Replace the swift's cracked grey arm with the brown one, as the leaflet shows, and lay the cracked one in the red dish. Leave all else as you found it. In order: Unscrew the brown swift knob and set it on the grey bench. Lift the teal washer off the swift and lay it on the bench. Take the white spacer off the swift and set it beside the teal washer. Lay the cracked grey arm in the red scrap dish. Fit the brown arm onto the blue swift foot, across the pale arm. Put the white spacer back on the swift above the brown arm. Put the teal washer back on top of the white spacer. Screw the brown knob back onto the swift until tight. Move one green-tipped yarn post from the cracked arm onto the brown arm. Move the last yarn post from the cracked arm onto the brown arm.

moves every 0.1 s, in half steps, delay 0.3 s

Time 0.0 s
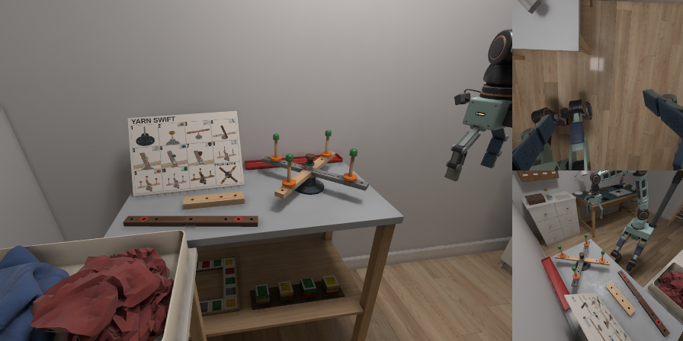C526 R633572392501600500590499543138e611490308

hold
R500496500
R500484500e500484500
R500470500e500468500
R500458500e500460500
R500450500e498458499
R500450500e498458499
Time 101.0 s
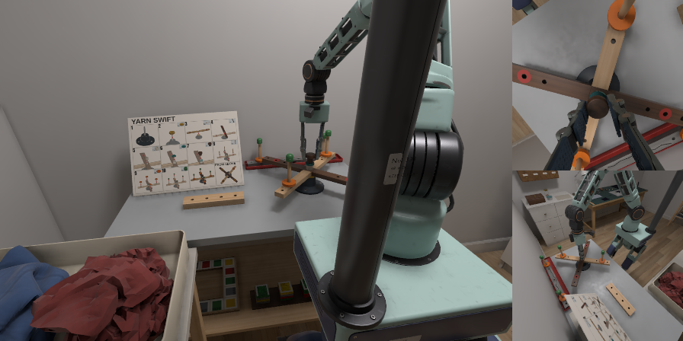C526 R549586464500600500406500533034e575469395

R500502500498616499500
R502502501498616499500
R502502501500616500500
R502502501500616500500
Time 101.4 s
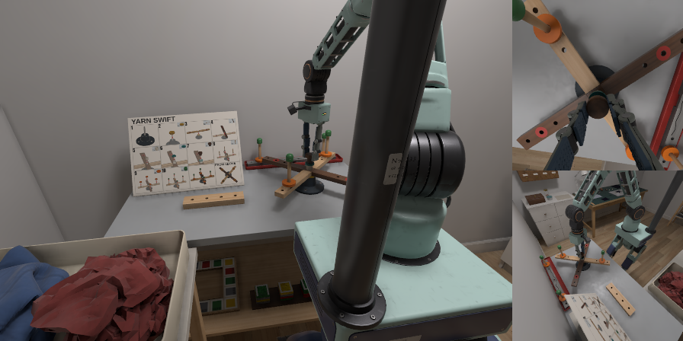C526 R549586464500600500464500593034e568468394

R502502501498616499500
R502502501498616499500
R502502501500614500500
R502502501500616500500
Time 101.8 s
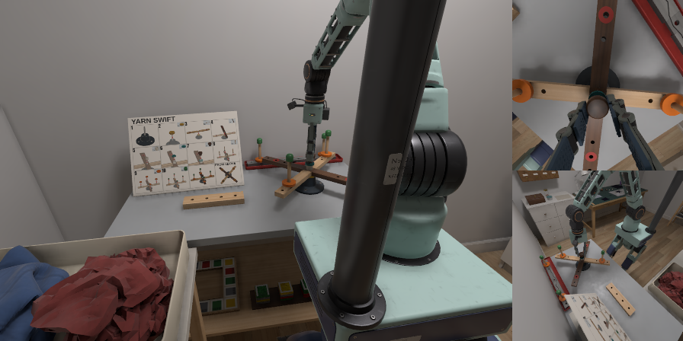C526 R549586464500600500549500587034e562467393

R502500501498616499500
R502500501498614499500
R502500501500614500500
R502500501500616500500
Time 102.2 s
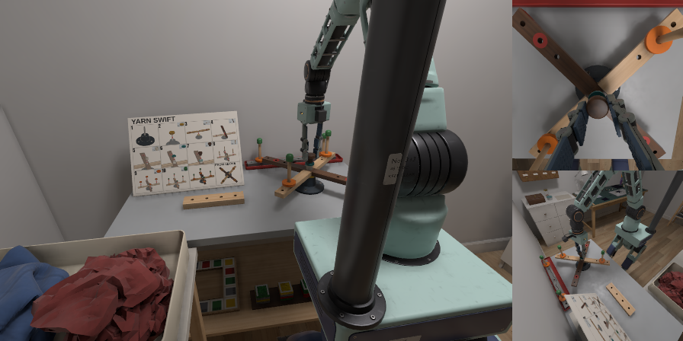C526 R549586464500600500598500519034e556467392

R504500501500616500500
R504500501500616500500
R504500501501616498500
R504500501501614498500
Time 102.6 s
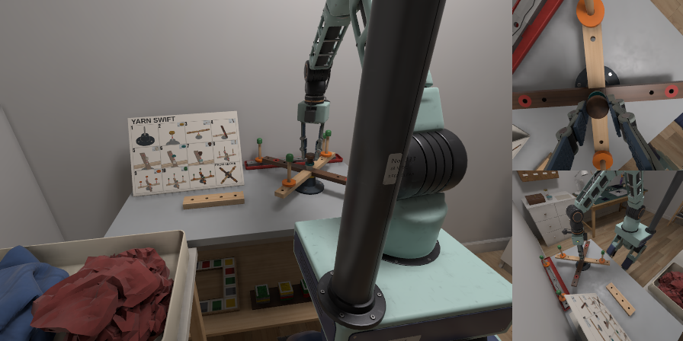C526 R549586464500600500578500438034e551467392

R504500501501616498500
R504500501501616498500
R504500501501616498500
R504500501501614498500
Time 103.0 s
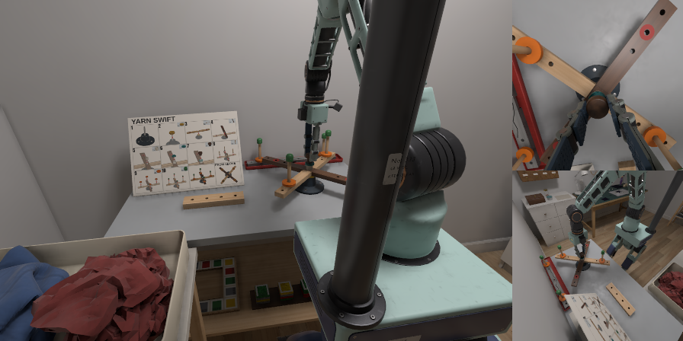C526 R549586464500600500503500400034e545468391

R504500501501616498500
R504500501501616498500
R504498501501614498500
R504498501501606498500
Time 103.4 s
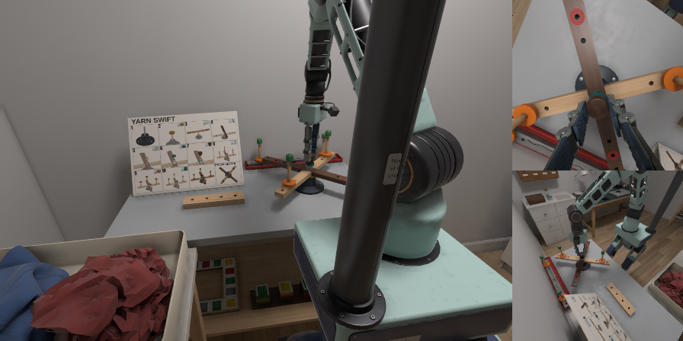C526 R549586464499600500425499434034e538470391

R504498501501568498500
hold
hold
R504498501501500498500
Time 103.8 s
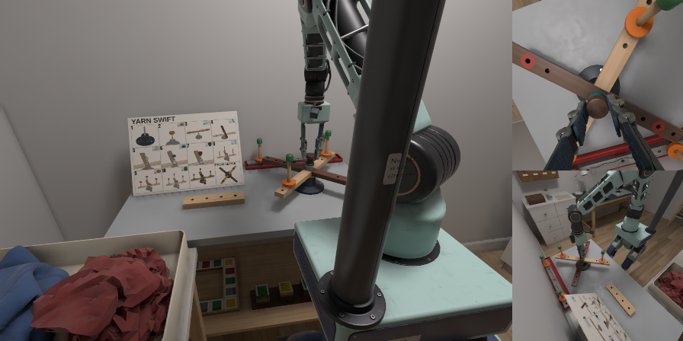C526 R549586464500600500400500499034e531472391

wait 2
R504498501501498498511
R504498501501488498500
R502500501500448500500
R500502500498408499500
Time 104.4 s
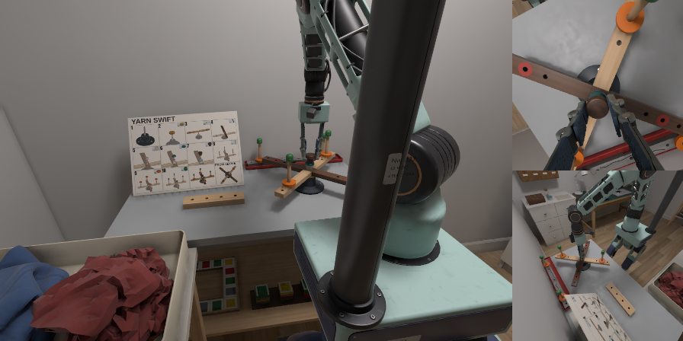C526 R549586464500600500400500502034e531472390

R500500500498390499500
R498500499500384500500
R500500500500384500500
R500500500500386500500
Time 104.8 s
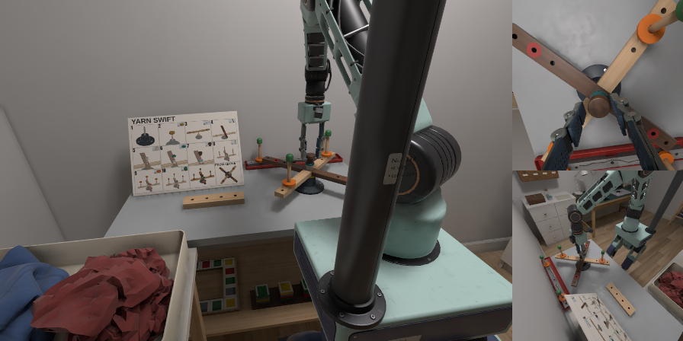C526 R549586464500600500410500456045e536470391

R500500500499384502500
R500500500499384502500
R500500500500386500500
R498500499500384500500
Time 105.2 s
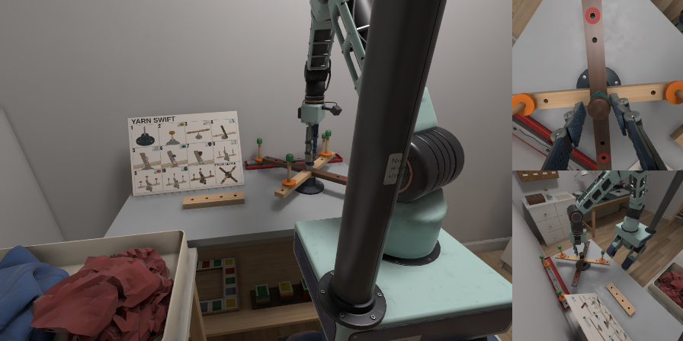C526 R549586464500600500477500403045e544468391

R499500497498386499500
R500502500500388500500
R500502500500386500500
R501500498500386500500
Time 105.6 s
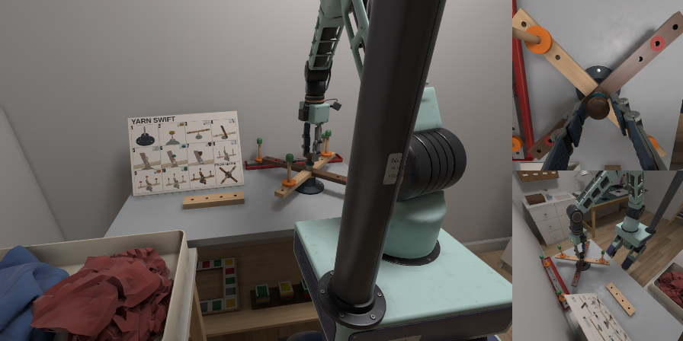C526 R549586464500600500559500419045e550467392

R500500500500384500500
R500500500500384500500
R500500500498384499500
R500500500498386499500
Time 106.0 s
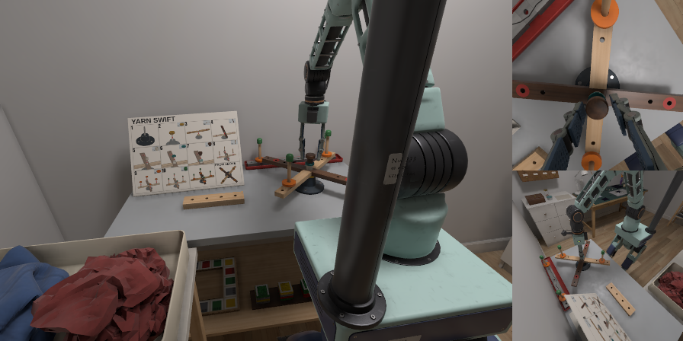C526 R549586464500600500600500492045e556467392

R500500500499384502500
R500500500499384502500
R500500500500384500500
R498500499500386500500
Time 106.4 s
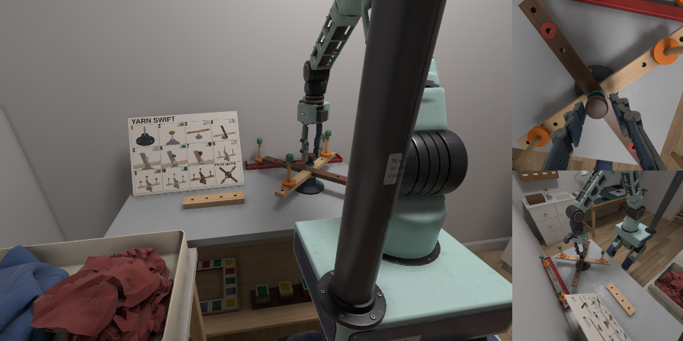C526 R549586464500600500570500571045e562467393

R498500499500386500500
R500500500500386500500
R500500500499386502500
R500500500499384502500e525506503
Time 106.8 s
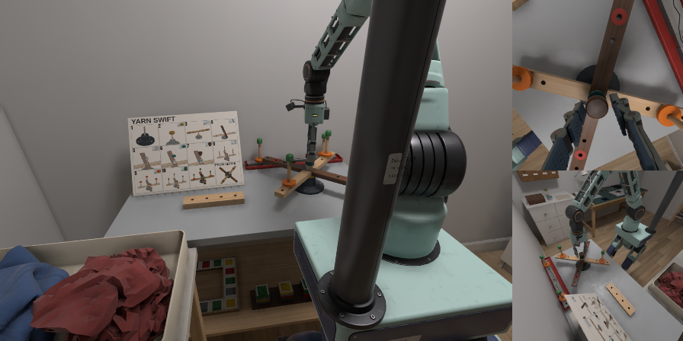C526 R549586464500600500490500600045e567468394

R500502500502384501500
R500500500502384501500
R500500500500386500500
R500500500500396500481
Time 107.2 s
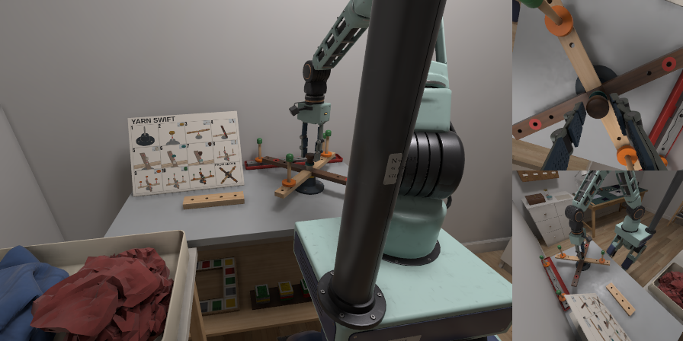C526 R549586464500600500418500557045e573469395

R500500500500436500500
R500500500500484500500
R500500500499544502500
R500502500500592500500
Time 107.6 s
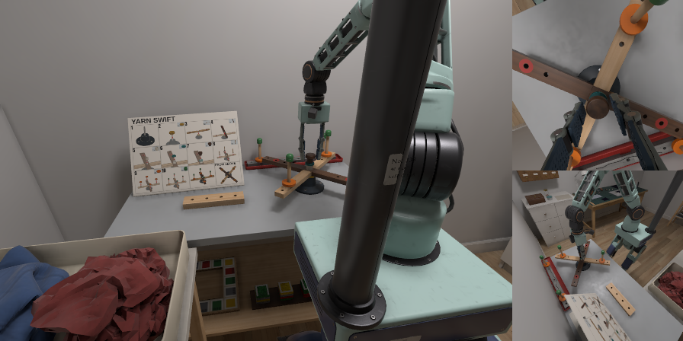C526 R549586464500600500402500481041e579471396

R500502500500612500500
R500502500500614500500
R500502500498616499490
R500502500498618499500
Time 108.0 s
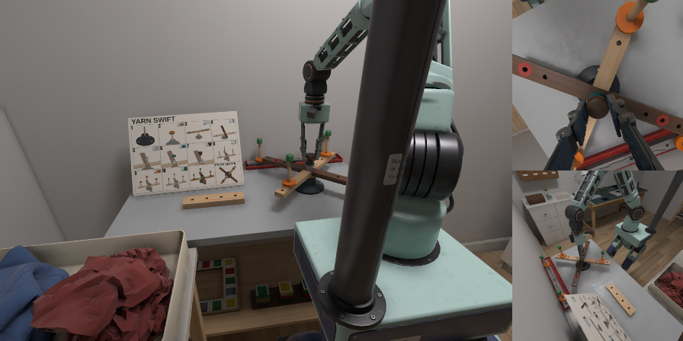C526 R549586464500600500403500522033e575469395

R502500501498616499500
R502500501499616497500
R502500501499616497500
R502500501498616499500
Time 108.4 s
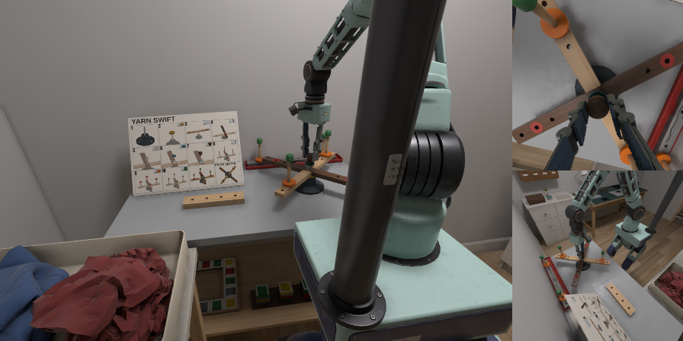C526 R549586464499600500454500589033e568468394

R502500501500616500500
R502500501500616500500
R502500501500616500500
R502500501500614500500
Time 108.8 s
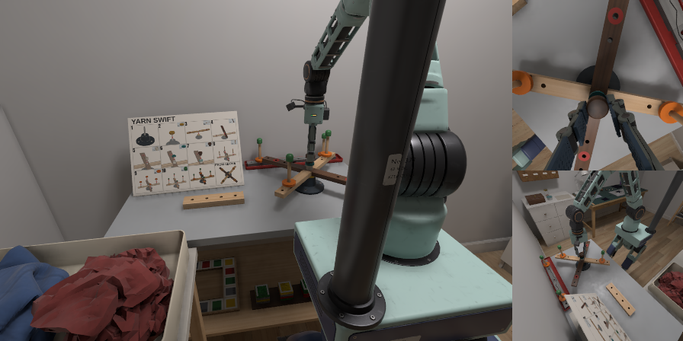C526 R549586464500600500538500592033e562467393

R502500501500614500500
R502500501500614500500
R502500501500616500500
R504500501500616500500
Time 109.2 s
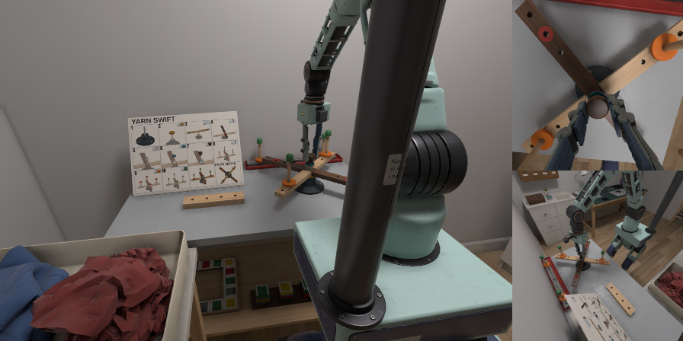C526 R549586464500600500595500530033e556467392

R504500501500614500500
R504500501500616500500
R504500501500616500500
R504500501501614498500
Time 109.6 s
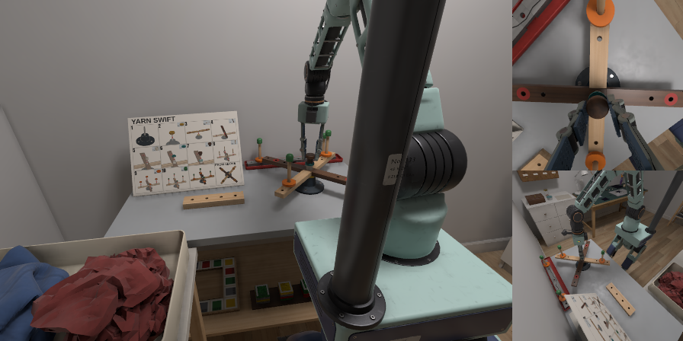C526 R549586464500600500584500446033e550467392

R504500501501614498500
R504500501501616498500
R504500501501614498500
R504500501501614498500
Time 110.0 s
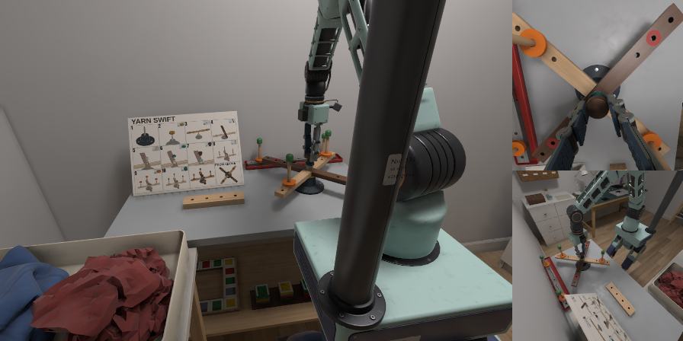C526 R549587464500600500513500401033e544468391

R504498501501616498500
R504498501501618498500
R504498501501614498500
R504498501501608498500
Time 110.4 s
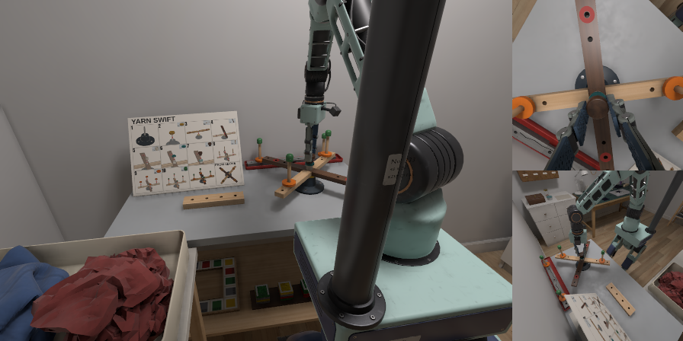C526 R549587464500600500433500426033e537470391

R504498501501568498500
hold
hold
hold
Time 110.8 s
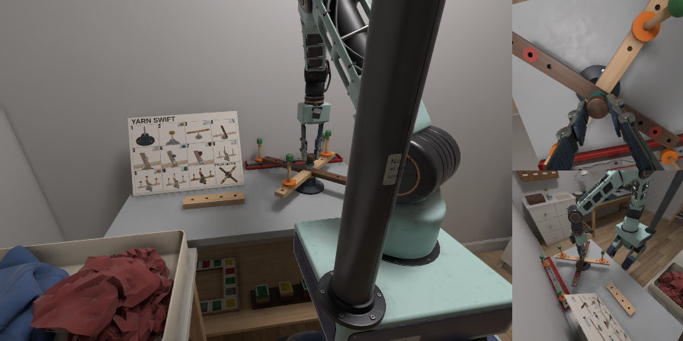C526 R549587464500600500400500497033e531472391

R500500500500500500500
hold
hold
hold
R502498501500498500512
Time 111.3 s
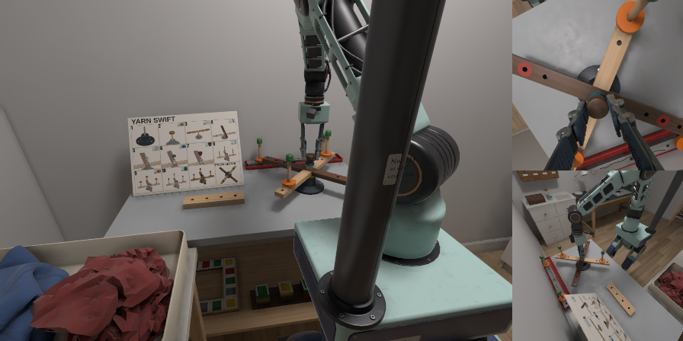C526 R549587464499600500400499502033e530473391

R504498501501488498500
R504498501501450498500
R504498501500410500500
R502500501500392500500
R500500500500390500500
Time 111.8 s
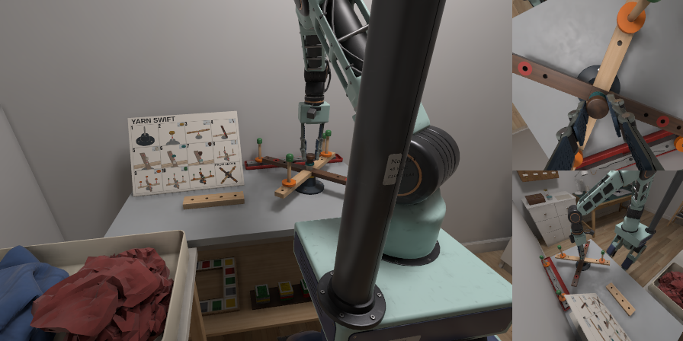C526 R549587464500600500400500493033e532472391

R499500497500390500500
R500500500500388500500
R500502500498390499500
R500500500498388499500
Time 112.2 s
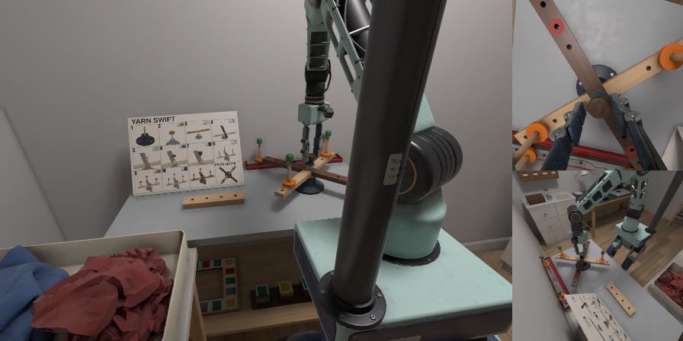C526 R549587464500600500435500424045e539469391

R500500500500388500500
R500500500499388502500
R498500499499388502500
R498500499500390500500
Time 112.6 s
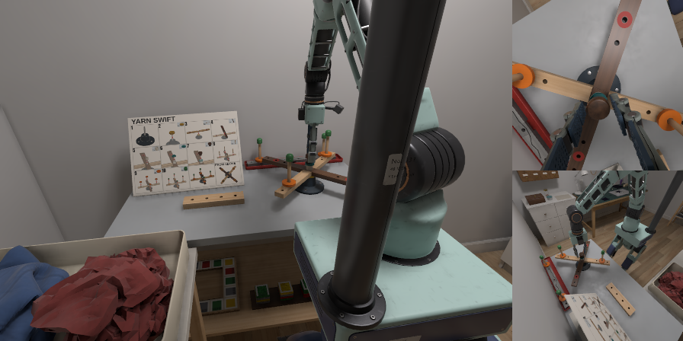C526 R549587464501600500514500401045e546468391

R501500498500390500500
R500500500500388500500
R500500500500388500500
R500500500498390499500
